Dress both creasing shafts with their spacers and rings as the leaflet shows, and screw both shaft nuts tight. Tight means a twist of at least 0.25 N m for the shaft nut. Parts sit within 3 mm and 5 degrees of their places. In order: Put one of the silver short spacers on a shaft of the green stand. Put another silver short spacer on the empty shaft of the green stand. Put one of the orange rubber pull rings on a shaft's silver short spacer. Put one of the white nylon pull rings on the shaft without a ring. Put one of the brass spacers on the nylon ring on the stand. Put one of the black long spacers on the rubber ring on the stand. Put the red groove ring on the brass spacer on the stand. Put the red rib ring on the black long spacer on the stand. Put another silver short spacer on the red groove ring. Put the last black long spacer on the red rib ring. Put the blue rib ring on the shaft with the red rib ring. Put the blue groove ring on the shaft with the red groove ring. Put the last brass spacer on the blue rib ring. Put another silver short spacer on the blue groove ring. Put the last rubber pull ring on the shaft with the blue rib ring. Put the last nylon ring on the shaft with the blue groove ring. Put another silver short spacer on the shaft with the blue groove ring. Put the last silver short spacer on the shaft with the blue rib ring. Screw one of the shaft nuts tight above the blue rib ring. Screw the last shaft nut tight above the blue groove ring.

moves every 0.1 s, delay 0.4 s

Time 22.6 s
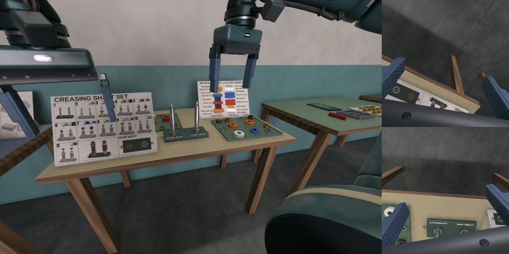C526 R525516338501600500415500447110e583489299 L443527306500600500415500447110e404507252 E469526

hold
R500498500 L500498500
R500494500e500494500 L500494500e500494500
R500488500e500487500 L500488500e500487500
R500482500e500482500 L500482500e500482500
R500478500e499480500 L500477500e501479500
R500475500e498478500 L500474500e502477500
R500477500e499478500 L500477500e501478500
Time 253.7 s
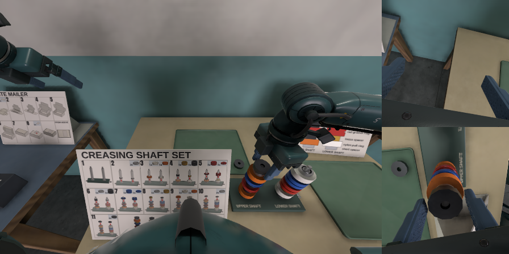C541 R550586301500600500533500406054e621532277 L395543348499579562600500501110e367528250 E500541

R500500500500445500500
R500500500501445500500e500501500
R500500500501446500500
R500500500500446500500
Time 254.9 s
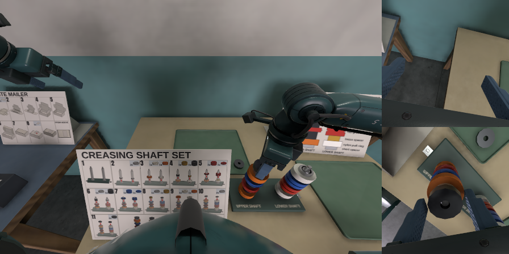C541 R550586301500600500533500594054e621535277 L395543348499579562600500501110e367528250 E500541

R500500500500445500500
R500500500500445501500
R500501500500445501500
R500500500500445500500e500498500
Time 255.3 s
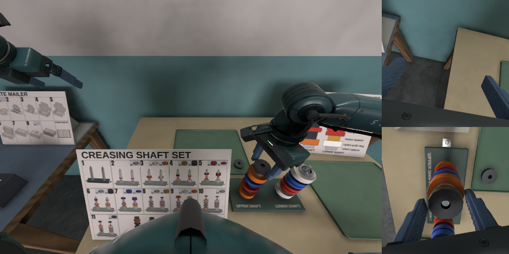C541 R550586301500600500454500589054e621535277 L395543348499579562600500501110e367528250 E500541

R500500500500445500500
R500500500500445500500
R500500500500446500500
R500500500500445500500
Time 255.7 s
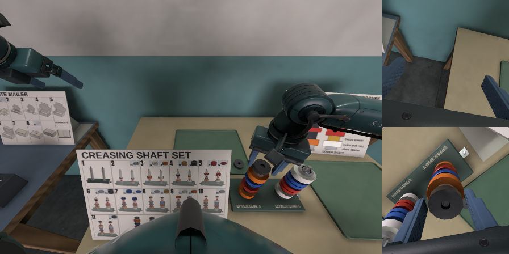C541 R550586301500600500403500526054e621536277 L395543348499579561600500501110e367528250 E500541

R500500500500445500500e499500501
R500500500500450500500
R500500500500468500500
R500500500500488500500
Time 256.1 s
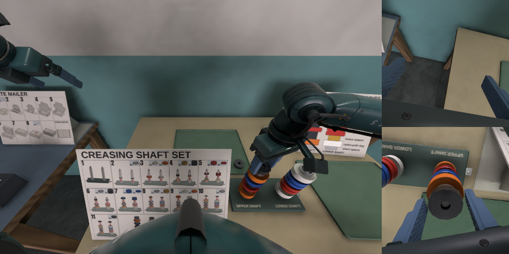C541 R550586301500600500416500446054e621537277 L395543348499579562600500501110e367528250 E500541

hold
R500500500500500500480
hold
hold
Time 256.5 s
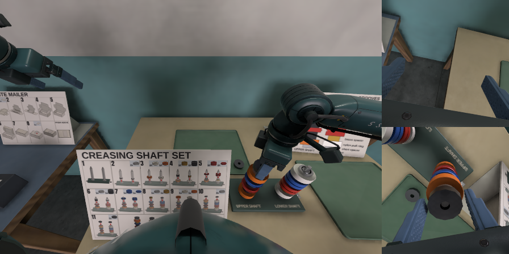C541 R550586301500600500451500413054e621538277 L395543348499579561600500501110e367528250 E500541

hold
R500500500500504500500
R500500500500523500500
R500500500500544500500
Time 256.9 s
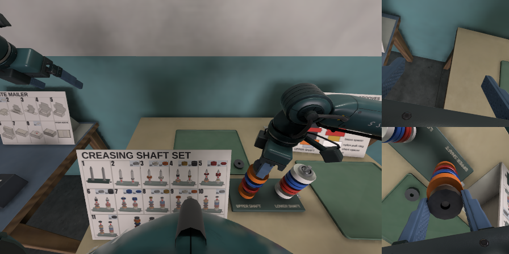C541 R550586301500600500451500413044e621538277 L395543348499579561600500501110e367528250 E500541

R500500500500553500500e502497498
R500500500500555500500
R500500500500554500500
R500500500500555500500
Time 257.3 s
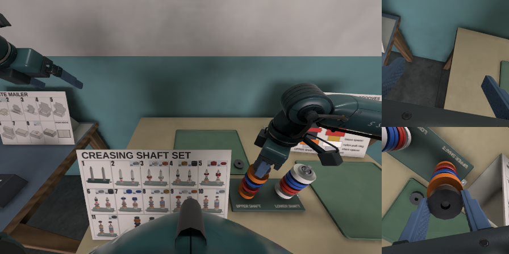C541 R550586301500600500425500434044e621538277 L395543348499579562600500501110e367528250 E500541

R500500500500555500500e500495499
R500500500500555500500
R500500500500555499500
R500500500500555499500
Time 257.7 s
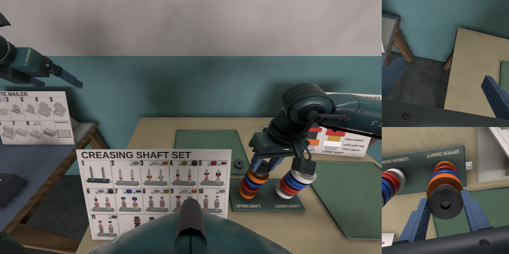C541 R550586301500600500400500510044e621537277 L395543348499579562600500501110e367528250 E500541

R500500500500555500500
R500500500499555500500
R500500500499555500500e500497500
R500500500499555500500
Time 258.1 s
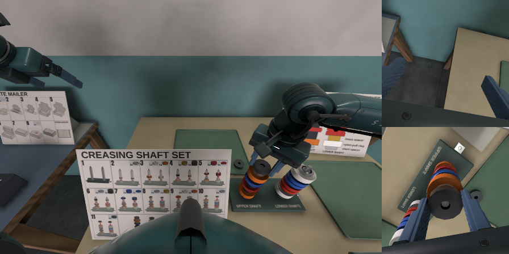C541 R550586301500600500440500580044e621535277 L395543348499579562600500501110e367528250 E500541

R500500500499555500500
R500500499499555500500e501497499
R500500499499555500500
R500500499499555500500
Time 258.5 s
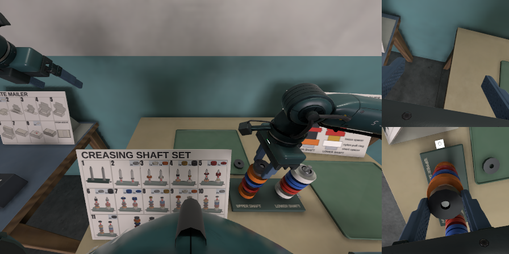C541 R550586301500600501517499599044e621535277 L396543348499579562600500501110e367528250 E500541

R500500499499555500500
R500500499499555500500e500497500
R500500499499555500500
R500500499499555501500
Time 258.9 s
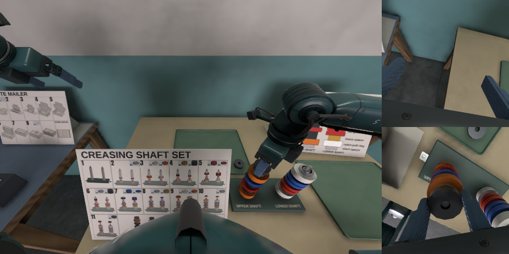C541 R550586301500600501584499554044e621534277 L395543348499579561600500501110e367528250 E500541

R500500499499554501500
R500500499499554501500e501497498
R500500499500555501500
R500500499500555500500
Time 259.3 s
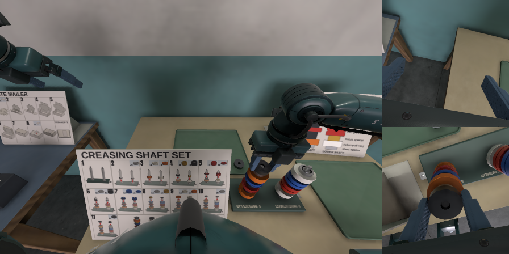C541 R550586301501600501597500475044e621533277 L396543348499579562600500501110e367528250 E500541

R500500499500555500500
R500500500500551500500e499496500
R500500500500533500500
hold
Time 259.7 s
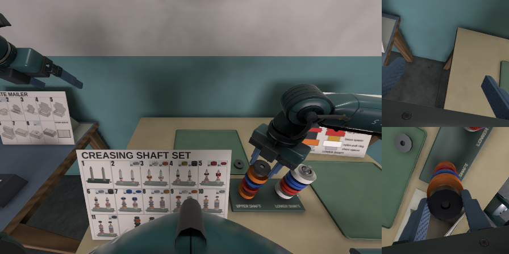C541 R550587301500600500548500412044e621533276 L395543348499579561600500501110e367528250 E500541

hold
hold
R500500500500500500514
R500500500500500500510
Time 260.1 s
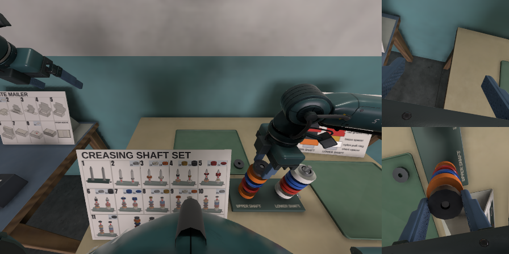C541 R550587301500600500501500400044e621532276 L395543348499579561600500501110e367528250 E500541

hold
hold
R500500500500488500500
R500500500500466500500
R500500500500451501500
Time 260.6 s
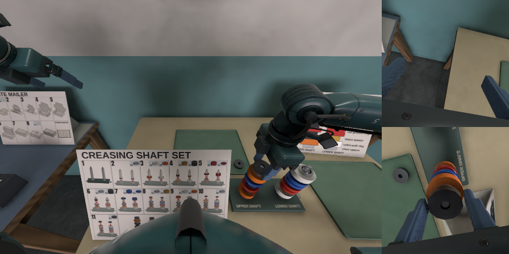C541 R550587301500600500500500400054e621532276 L395543348499579562600500501110e367528250 E500541

R500500500500446501500
R500500500500445500500e500498500
R500500500500445500500
R499500500500445500500
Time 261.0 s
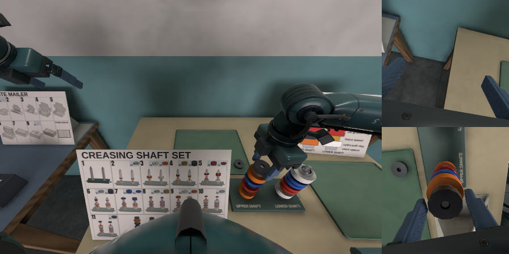C541 R550587301500600500533500406054e621533276 L395543348499579562600500501110e367528250 E500541

R500500500500445500500
R500500500501444501500
R500500500500445501500
R500500500500446500500e500498500
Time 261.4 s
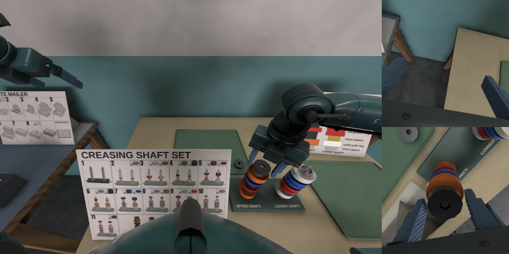C541 R550586301500600499591500459054e621533277 L395543348499579562600500501110e367528250 E500541

R500500500500446500500
R500500500501445500500
R500500500500445500500
R500500500500445500500
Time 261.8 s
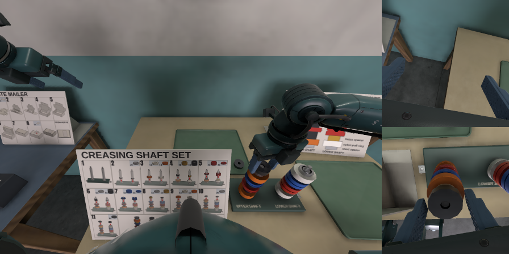C541 R550586301500600500592500540054e621534277 L395543348499579562600500501110e367528251 E500541

R500500500500445500500e500500500
R500500500500446500500
R500500500500446501500
R500500500500445501500
